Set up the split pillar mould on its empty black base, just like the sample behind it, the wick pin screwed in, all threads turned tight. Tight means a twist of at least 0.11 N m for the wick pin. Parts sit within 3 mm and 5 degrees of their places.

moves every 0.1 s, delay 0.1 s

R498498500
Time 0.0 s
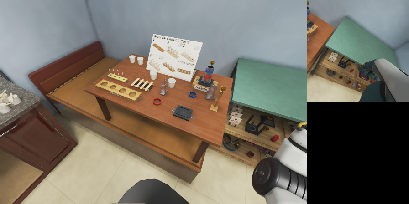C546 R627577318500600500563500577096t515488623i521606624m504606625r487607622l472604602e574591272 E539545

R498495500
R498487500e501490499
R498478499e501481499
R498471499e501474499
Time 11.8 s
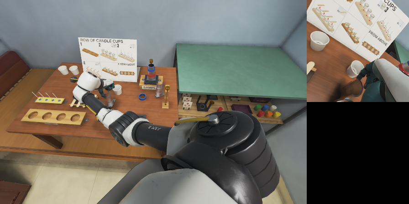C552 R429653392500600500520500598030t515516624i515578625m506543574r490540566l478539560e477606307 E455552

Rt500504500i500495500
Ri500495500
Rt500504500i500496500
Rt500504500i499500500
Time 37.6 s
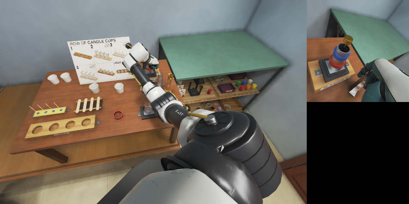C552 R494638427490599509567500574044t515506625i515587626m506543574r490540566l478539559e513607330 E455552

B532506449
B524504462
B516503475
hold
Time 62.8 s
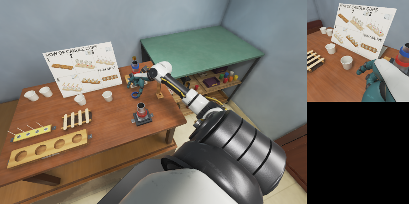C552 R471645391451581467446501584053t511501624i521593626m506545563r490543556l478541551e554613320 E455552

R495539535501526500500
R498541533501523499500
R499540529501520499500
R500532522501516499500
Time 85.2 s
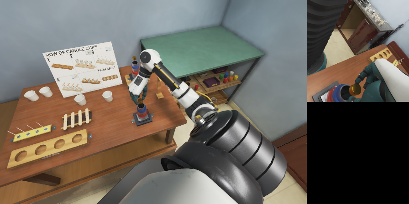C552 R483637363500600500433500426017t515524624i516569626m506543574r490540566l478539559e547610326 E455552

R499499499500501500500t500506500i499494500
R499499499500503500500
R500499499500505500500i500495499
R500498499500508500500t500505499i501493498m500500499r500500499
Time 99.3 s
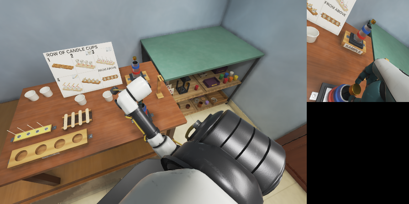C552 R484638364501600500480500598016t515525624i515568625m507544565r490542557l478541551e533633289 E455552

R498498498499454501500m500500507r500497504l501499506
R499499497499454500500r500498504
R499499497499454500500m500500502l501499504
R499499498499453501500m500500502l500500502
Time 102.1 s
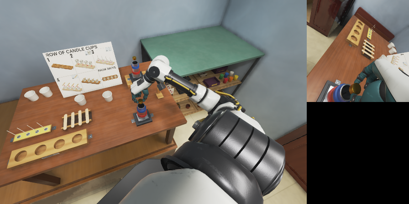C552 R483638363501600499400501496008t514530624i517564625m507543569r490540561l479540555e571602320 E455552

R499498498501550501500t504516495i501482494m500500497l500500498
R499498498501550501500t504515496i502484495m500500497r500501497l500501498
R499498499501548500500t504514496i503485496m500500497l500501498
R498498499500546499500t503513496i502486496l500501498
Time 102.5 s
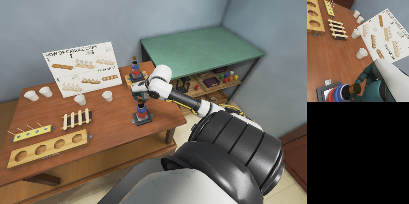C552 R483638363499600500420500560009t515530624i515564625m507543566r490541558l479540553e563619305 E455552

R498498499500545499500t503512497i502487496m500501498r499501498
R499498499500547499500t502511497i501488496l500501499
R499498499500549499500t502510497i501490497
R499498499500552499500t502510497m500501499r500502499
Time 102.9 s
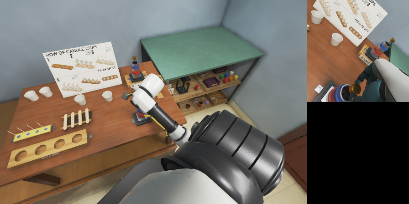C552 R483638364499600500470500595010t515529624i515564625m507544563r490542556l478542551e531633288 E455552

R499498499500556499500
R499498498500559498500t503511497i502489497
R498498498500554498500t503513497i502488497
R498498499500535499500i502487496
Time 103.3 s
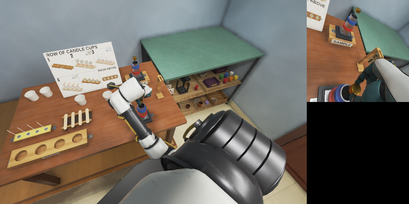C552 R484638364499600500544500590010t515529624i515564625m507545563r490543556l478542551e507632285 E455552

hold
Ri502488496
hold
Rt503511497i502490497
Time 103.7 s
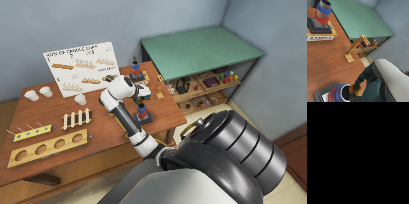C552 R484638364499600500562500579010t515529624i515563625m507545563r490543556l478542551e505631286 E455552

R499498499500499499500t501505499i500495499
R499498499500496500500t500499500i499500500
R499498499500482500500t500497500i500502500
R499498499500462500500t500496500i500504500
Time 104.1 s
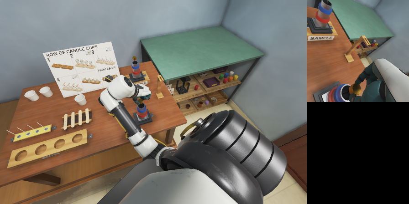C552 R484638363500600500558500581012t515528624i515565626m507545563r490543556l478542551e506631285 E455552

R500499499500448500500t500496500
R501498499500443500500m500500501
R501498499500444500500t500499500i500501500m500499505r500499502l500500503
R500498499501449500500i500501500m499499506r500498506l501498505
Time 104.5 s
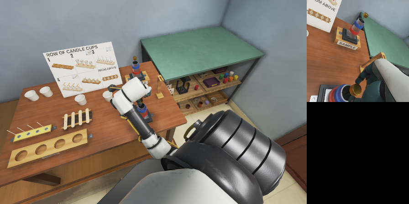C552 R484638364500600500494500600018t515524624i515568625m507545563r490543556l478542551e527634288 E455552

R499499498500452501500m499500506r500498504l500499503
R498499498500454501500m500500503r500498506l501498505
R499498497499455500500m500500502r500499505
R499499498499455500500m500500502l501499504
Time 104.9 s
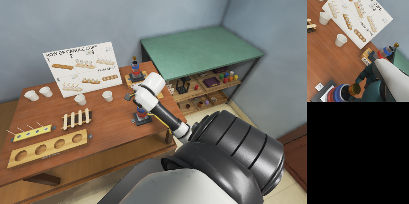C552 R483638364501600501434500575018t515524624i515570626m506544569r490541562l478540557e559622303 E455552

R499499498499453501500m500500502l500500502
R498499499499450501500m500500502r500500501l500500501
R499498500499450501500m500500502r500500501
R498498501499451501500m500500502
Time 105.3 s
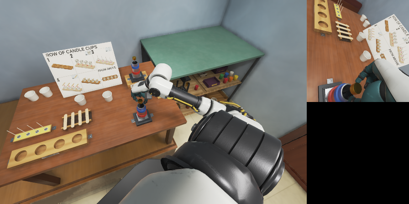C552 R483638363501600501402501519018t515524624i515570626m506544571r490540565l479539559e572603319 E455552

R499499501499449500500m500500502
R498498500499445500500m500500502
R498498499499453500500
R498498499499474500500
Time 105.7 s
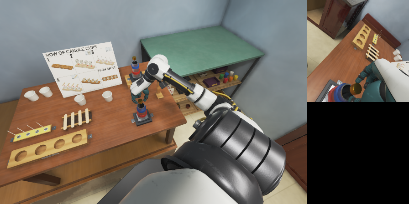C552 R483638363500600500414500450018t515524624i515570626m506544574r490540566l479539559e555608325 E455552

hold
R501498499500499500500
R501498498
hold
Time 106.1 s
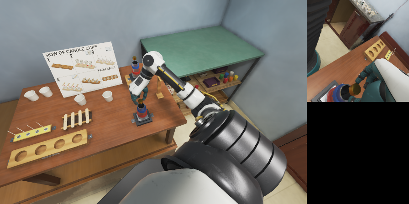C552 R483638363500600500421500438018t515524624i515570626m506544574r490540566l479539559e553609325 E455552

Rt500505500i500494500
R499499499500501500500
R499499499500503500500t500505500
R500499499500505500500t501504499i501496499
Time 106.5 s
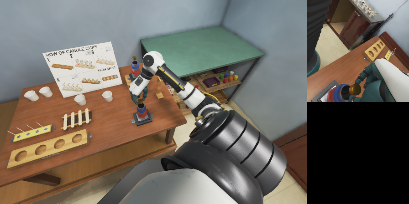C552 R483638363500600500421500439012t515527625i515565626m507544574r490540566l479539559e553609325 E455552

R500498499500508500500t501512497i501489497m500500498r500500498l500500498
R500498499500515500500t502519494i503482494m500500497r500500497l501500497
R500499499500523500500m500500497
R500498499501535499500t503518495i503482494m500500497r500500497l501501497
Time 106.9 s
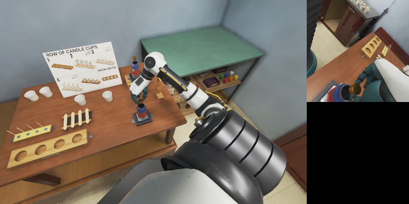C552 R483638363500600500412500452009t514529624i516564625m507544572r490540564l479539557e560606324 E455552

R500499499501544499500t503517495i502483494m500500497r500500497
R500499499500549500500t503515496i502484495m500500497l500500498
R500498499500550501500t503514496i502485495m500500497r500500497l500500498
R499498499501550500500t502512497i502487496m500500497l500500498
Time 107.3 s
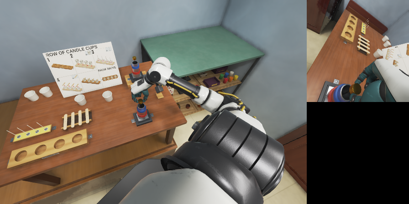C552 R483638363500600499400501509009t514530624i515564625m507544569r490540561l479540555e573602318 E455552

R499498499501548500500t502510497i501488496m500500497r500501497l500501498
R499498499501546500500i501489497m500500497l500501498
R499498499501545500500m500500497
R499498500500544499500m500501498r500501499l500501499
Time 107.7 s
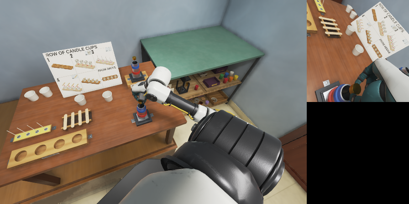C552 R483638363499600500426500567009t515530624i515564625m507544565r490541558l479541552e559622302 E455552

R499498499500544499500i502488497m500501498l500501499
R499499499500546498500
R500499499500550498500r499501499
R499498499499553499500t501510498i501490497
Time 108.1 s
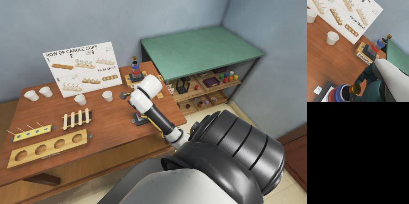C552 R483638364499600500479500598010t515529624i516563625m507545562r490542557l478542551e527634287 E455552

R499498498499556499500i501491497r499501499
R499498498500549499500t501509498
R499498498500529498500i501492498
Ri501491498
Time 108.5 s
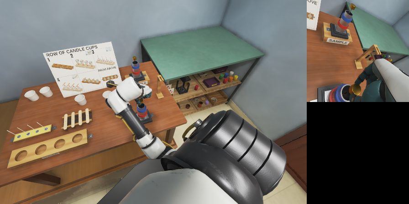C552 R484638364499600500545500589010t514529624i515564625m507545562r490543556l478542551e509632284 E455552

Rt502510497i501490497
hold
Rt502507498i501493498
R499498499500498500500t500503500i500497500
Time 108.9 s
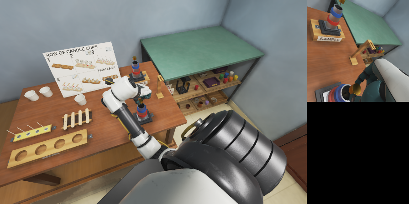C552 R484638363500600500549500587010t515529624i515564625m507545562r489543556l478542551e508632284 E455552

R499498498500494500500t500499500i500501500
R500499498500477500500t500497500i500503500
R500499499500459500500t500495500i500505500
R501499499500448500500i500503500
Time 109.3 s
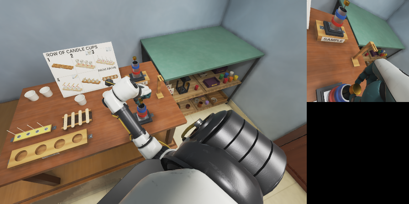C552 R484638363500600499530501595014t515527624i515567626m507545562r489543556l478542551e515633284 E455552

R501498499501446500500t500498500m500499502r500499502l500499501
R500498499500449501500m500499507r500500504l500498504
R499498499500452501500m500499509r500499503l501497504
R498498498500454501500m500499507r500499506l501499505
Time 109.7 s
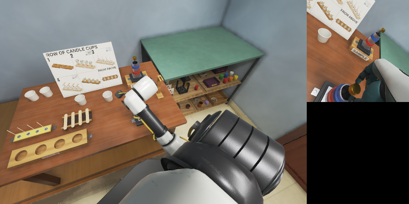C552 R484638364501600500461500592017t515524624i515569626m507544567r490542559l478540553e544630294 E455552

R498499497499455500500m499500502
R498499497499455500500m499500502r500500503l500500503
R498499498499454501500m500500502r500500502
R499499499499451501500m500500502r500500502l500500502
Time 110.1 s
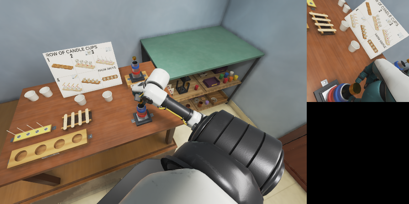C552 R483638363501600501414501552017t515524624i515569626m506543572r490541563l478539558e569611312 E455552

R499498501499450501500m500500502
R498498501499451501500l501500501
R498498501499451501500r500499501
R498499500499448500500
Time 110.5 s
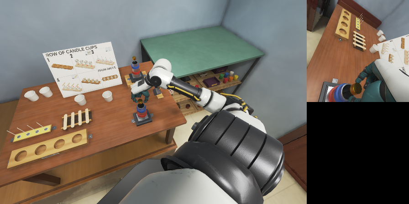C552 R483638363501600500401501487017t515524624i515570626m506543574r490541565l478539559e567604322 E455552

R498498499499453500500
R498498499499471500500
R500498499500489500500
hold
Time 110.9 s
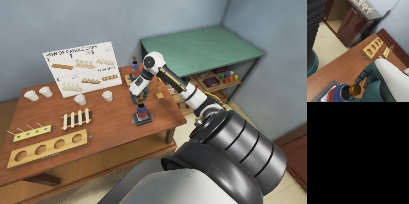C552 R483638363500600500420500440017t515524624i515570626m506543574r490540566l479539559e554609325 E455552

hold
hold
hold
R498499500500502500500t500505500i500494500
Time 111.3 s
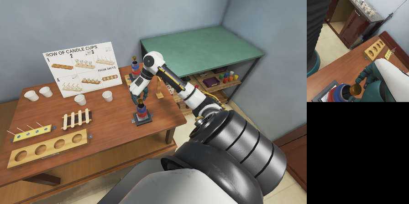C552 R483638363500600500421500439017t515524624i515570626m506543574r490540566l479539559e553609325 E455552

R498499500500503500500
R499499499500505500500
R500498499500508500500t501503500i501495499
R500498499500515500500t501509498i501490497m500501498r500500498l500500499
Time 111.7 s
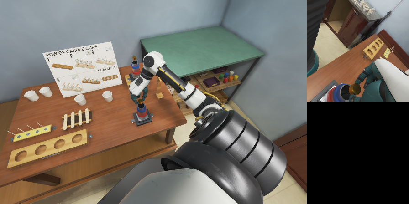C552 R483638363500600500418500443012t514527625i515565626m506543574r490540566l479539559e555608325 E455552

R500499499500523500500m500500497r500500497l501500497
R500499499500535500500m500500497
R501499499500545500500t502510497i502490497m500500497r500500497
R500498498500550500500i502489497m500500497r500500497l501500498
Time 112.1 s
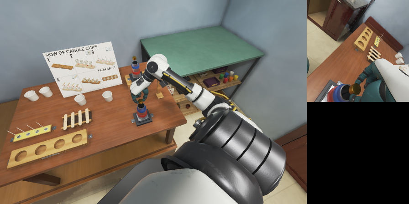C552 R483638363500600500403500477010t514529624i515564625m506543571r490540563l479539557e568603321 E455552

R499498498500551500500t502511497i502487496m500500497l500500498
R499498498501550500500t502511497i502485496m500500497r500500497l500500498
R499498499501547500500t503512497m500500497l500500498
R499498499501546500500m500500497r500501497l500501498
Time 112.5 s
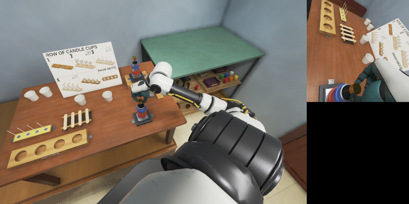C552 R483638363500600499410500544009t514530624i515564626m506544567r490540560l479539554e569611310 E455552

R499498499501544499500t503511497i502486496m500500497l500501498
R499498499500545499500t502510498i501489497r500501498
R499498499500545499500t502507498i501491497m500501498r500501498l500501499
R499499499500547499500i501492498
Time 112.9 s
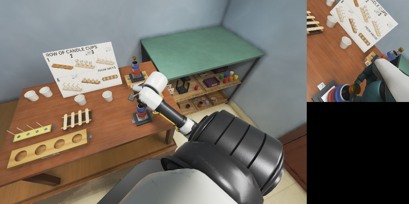C552 R483638364499600500451500587010t514529624i516564626m507544564r490541557l478540552e542631293 E455552

R499499498500550499500t502506499i501494499m500501501r500502500
R499498498499554499500m500500502r500501501l501500501
R499498498499557498500t502509498i501491498m500500501
R498498499499544498500t502507498i500492497
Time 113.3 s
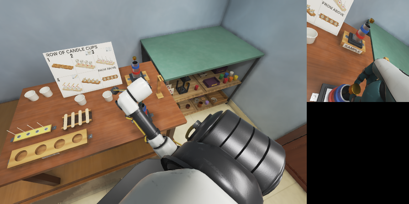C552 R484638364498600500518500598011t515528624i516564626m507544565r490542557l479541552e514633284 E455552

R498498498500524498500t502506499i500494498
Rt502504499i500495498m500500502r500500501l500500501
R499498498t503506499m500499503r500499502
Rt503508498i501493498m500500502r500500501
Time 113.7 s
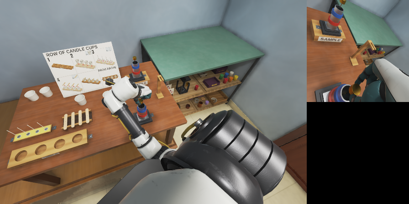C552 R484638363500600500548500588011t514528624i515564625m507544565r490542558l479541553e508632284 E455552

Rt502506499i501494499m500500499
R499498499500498500500t500501500i500498500r500500499
R499498499500491500500t500498500i500501500r500500499
R499499499500473500500t500496500i500503500
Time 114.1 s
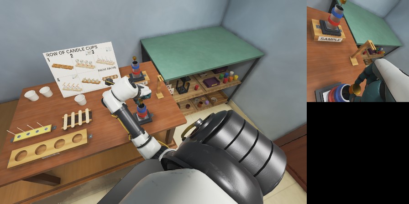C552 R484638364500600500546500589011t515528625i515565626m507544565r490542559l479541553e509632284 E455552

R500499499500456500500t500495500i500504500
R501499498500448500500
R501498499500447500500t500499500m500499503r500500502l500500502
R500498499500450501500m500498504
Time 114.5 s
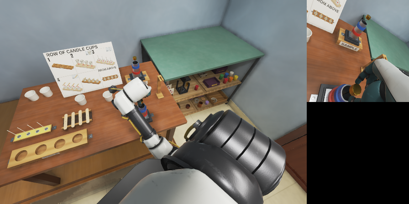C552 R484638364501600500490500599018t515523625i515569626m507544565r490542558l479541553e529634288 E455552

R499498499500453501500m500500507r500497504
R498499498500455501500r500498504l500500502
R498499497499456500500
R498499497499455500500m499500502r500500502
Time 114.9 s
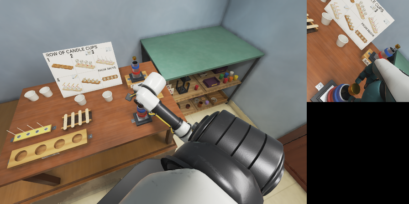C552 R483638364501600501432500574017t515524624i515569626m507543572r490540563l478541556e560621303 E455552

R498499498499453501500m499500502r500500502l500500501
R499499500499451501500
R499498501499451501500i500500499m500500501r500501502l501498503
R498498501499450501500
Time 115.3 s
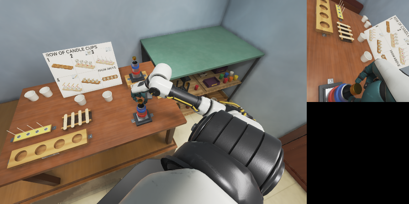C552 R483638363501600500402501517017t515524624i515569626m506543574r490540565l478541557e572603319 E455552

R498498500499448500500
R498498499499447500500
R498498499499458501500
R499498499499477501500
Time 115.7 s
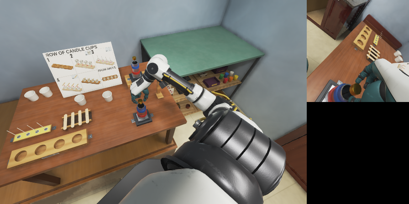C552 R483638363500600500414500450017t515524624i515569625m506543574r491540566l479539560e555608324 E455552

hold
hold
hold
hold
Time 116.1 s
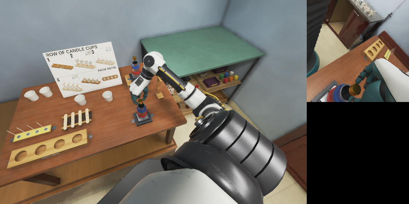C552 R483638363500600500420499440017t515524624i515569625m506543574r491540566l479539560e554609325 E455552

Rt501502500
R499499499501502499500t501505500i500496500
R499499499501503499500t500505500
R500499499500505500500t500505500
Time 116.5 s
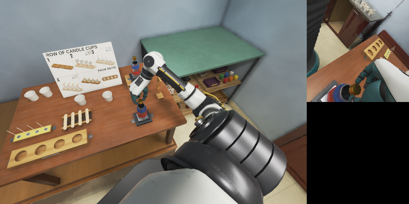C552 R483638363500600500419501442013t515527625i515567625m506543574r491540566l479539560e554609325 E455552

R500499499500508500500t500501500i500501500
R500499499500515500500t501510497i501492498m500500499r500500499l500500499
R499499499500523500500t502522493i503479493m500500497r500500497l500500497
R500499499500535500500t504532486i505470487
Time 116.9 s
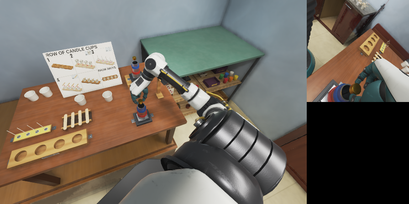C552 R483638363501600500409500458009t515530624i516565625m506543573r491540565l479539559e560606323 E455552

R500499499500545500500t504530487m500500497r500500497l501500497
R499498499501549500500t504530488i505472488m500500497r499500497l501501497
R499498499501550500500t504527489i505473489m500500497
R498498499501549500500t504525490i505475490m500500497r500500497l500500498
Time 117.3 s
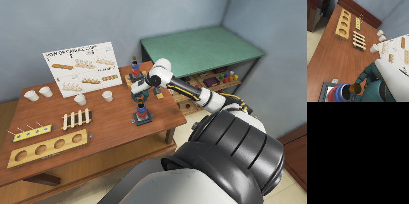C552 R483638363501600500402501521008t514531624i515564625m506543569r490540561l479540555e572604317 E455552

R498498499500547501500t503522492i504479492m500500497r500501497l500500498
R498498499500545500500t503519494i503481494m500500497l500500498
R498498499500544500500t505520493i498481493m500500497r500501497l500501498
R498498500500544499500t506520493m500500497
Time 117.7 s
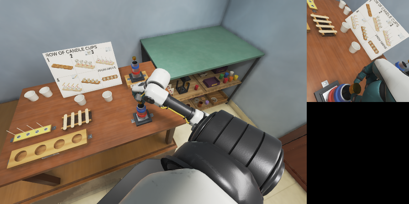C552 R483638363499600499433500574008t513530624i517564625m506543565r490541558l479540553e557623301 E455552

R499498500500544499500t506519494i501483494m500501498r500501498l500501499
R499498499500547499500t505517495i501485495l500501499
R499498499500551498500t504516495i501486495m500501499r499501499
R498499499499555498500i501487496r499501499l500501499
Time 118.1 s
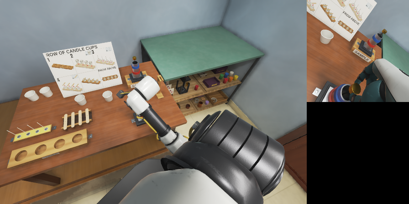C552 R484638364498600500491500600009t516530624i516564625m506544563r490542557l478541551e526634286 E455552

R498498499499557498500
R498498499500543499500t502518494i502485495
R499498499500521499500
R499498499500505499500
